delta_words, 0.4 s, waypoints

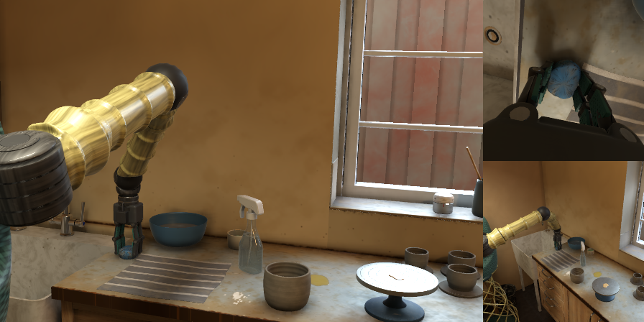R -344 581 1686, 0 100 -1, 96 0 -28, 47. Camera 609, 0 17 99, 100 -2 0

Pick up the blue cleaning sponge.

R up 2 tipaway 0 close 5
